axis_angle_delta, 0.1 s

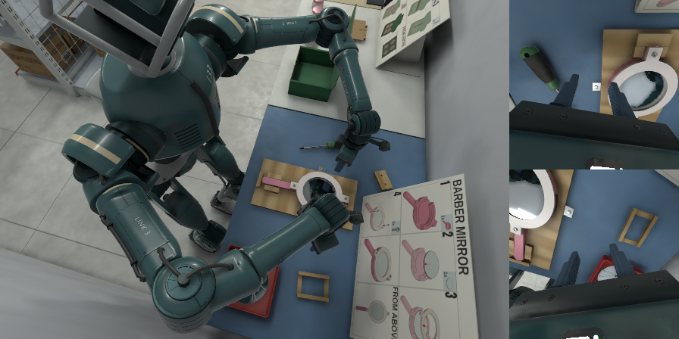R 485 -92 135, 0 0 -100, 76 -65 0, 52. L 489 203 79, 0 0 -100, -2 -100 0, 52. Base. Camera 428 -308 856, -20 40 -89, 89 46 1

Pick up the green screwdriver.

right position: 0.0 0.0 0.0
left position: -2.8 4.4 0.0; rotation: -0.02 0.02 1.00 16.0
